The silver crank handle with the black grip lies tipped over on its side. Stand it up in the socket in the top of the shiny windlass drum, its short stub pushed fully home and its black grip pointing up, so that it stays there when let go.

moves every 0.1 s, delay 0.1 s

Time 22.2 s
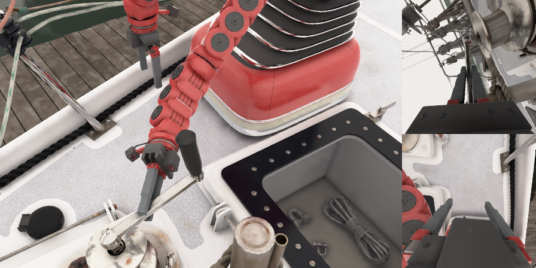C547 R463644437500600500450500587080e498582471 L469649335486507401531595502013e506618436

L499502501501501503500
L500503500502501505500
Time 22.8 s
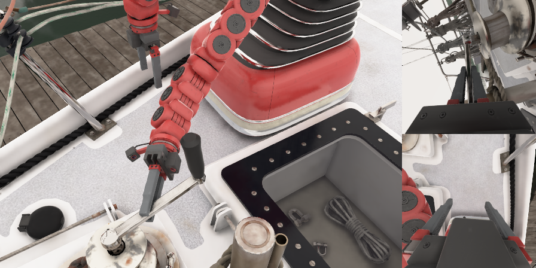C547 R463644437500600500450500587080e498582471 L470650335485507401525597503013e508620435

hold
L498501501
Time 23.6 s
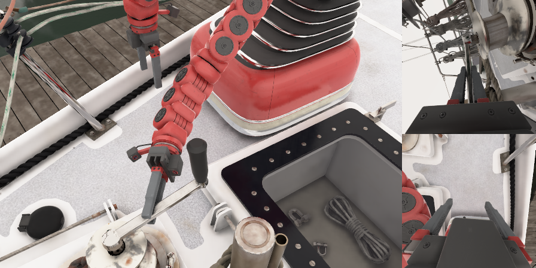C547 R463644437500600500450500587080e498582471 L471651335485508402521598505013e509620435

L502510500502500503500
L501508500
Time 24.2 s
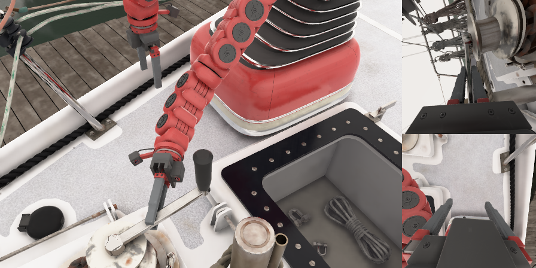C547 R463644437500600500450500587080e498582471 L471657334484510402514599508013e510623434

hold
R500499501 L499501501500500499500
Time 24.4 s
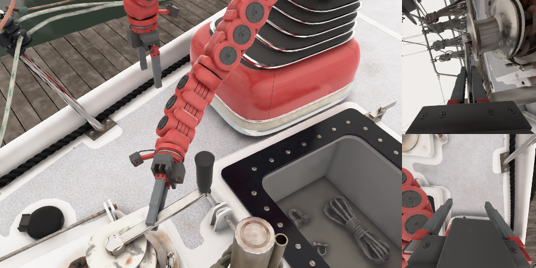C547 R463644437500600500450500587080e498582471 L471657334484509402513599507013e510624433

hold
hold
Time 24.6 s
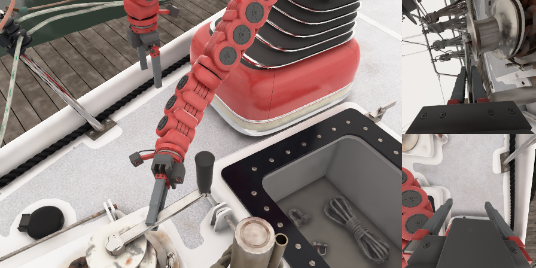C547 R463644437500600500450500587080e498582471 L471657334484509402513599507013e509624433

hold
R500499500
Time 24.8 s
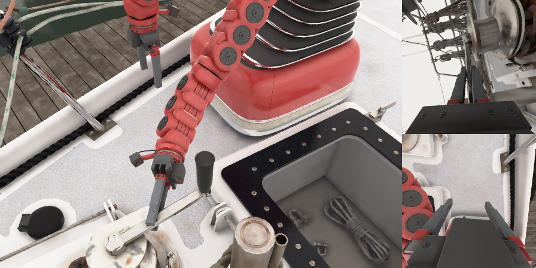C547 R463644437500600500450500587080e498582471 L471657334484508402513599506013e509624433

hold
L500501500501500499521
L500499500
L501497505501500500527
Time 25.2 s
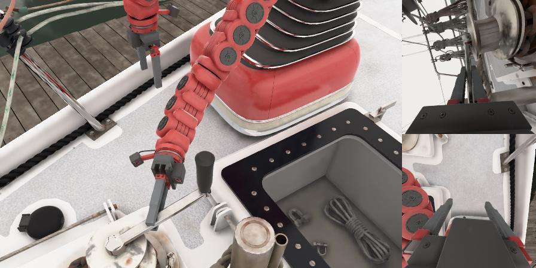C547 R463644437500600500450500587080e498582471 L471657334484509402513599506013e509624433

L503495512
L504493524
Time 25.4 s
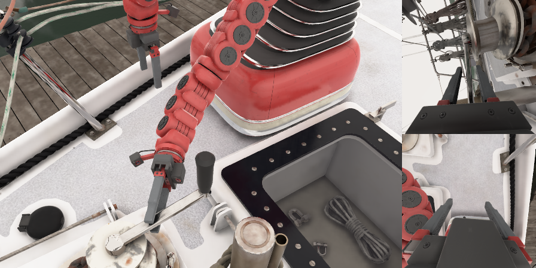C547 R463644437500600500450500587080e498582471 L472657335484509402513599507039e510624434

L504492536
L505491545
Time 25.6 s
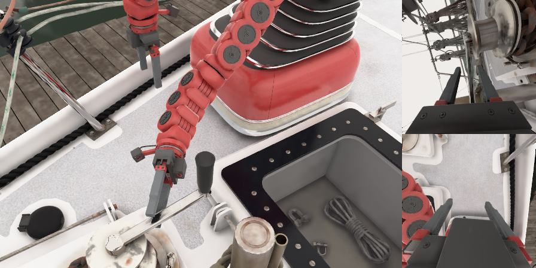C547 R463644437500600500450500587080e498582471 L472656338484509402513599507040e513625435

L507487548e542509509
L508483546
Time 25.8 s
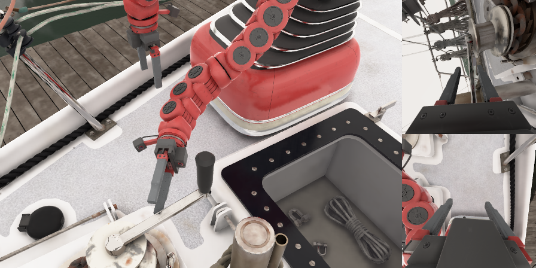C547 R463644437500600500450500587080e498582471 L473655346484510402513599508040e521627436

L507480540
L506481530
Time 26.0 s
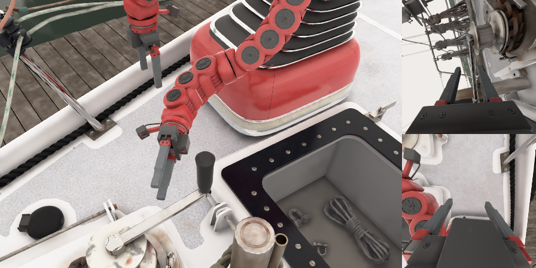C547 R463644437500600500450500587080e498582471 L474652353483510402513599508040e527628438

L504486518
hold
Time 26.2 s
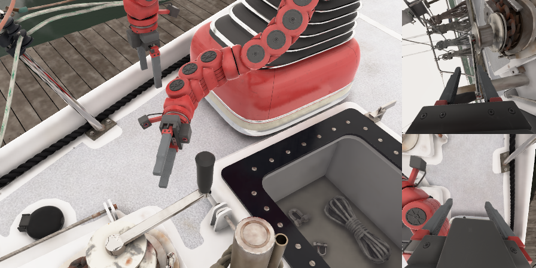C547 R463644437500600500450500587080e498582471 L475650358483510402513599508040e531628439

hold
L500497501499500500500
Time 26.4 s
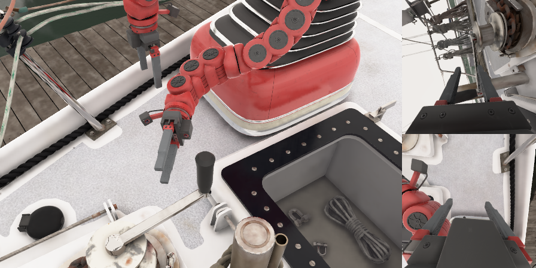C547 R463644437500600500450500587080e498582471 L475649359484510402513599508040e532628439

hold
hold
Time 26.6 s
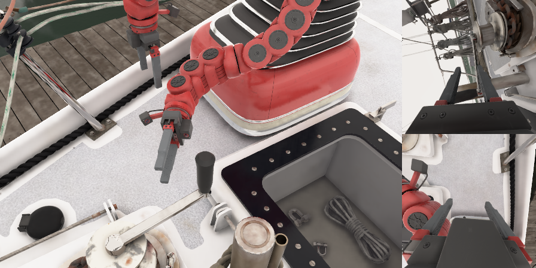C547 R463644437500600500450500587080e498582471 L475649359484510402513599507040e532628439

hold
hold
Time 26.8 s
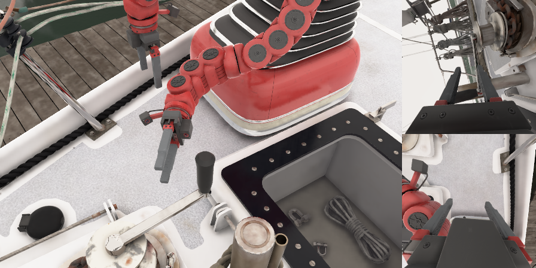C547 R463644437500600500450500587080e498582471 L475648359484509402513599507040e532628439

hold
hold
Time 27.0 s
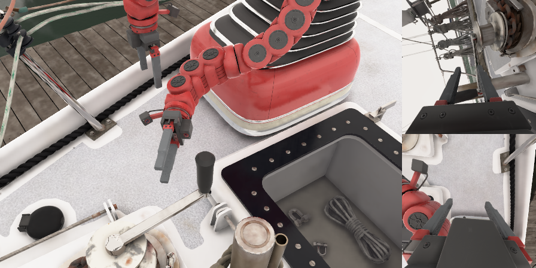C547 R463644437500600500450500587080e498582471 L475648359484509402513599507040e532628439

done
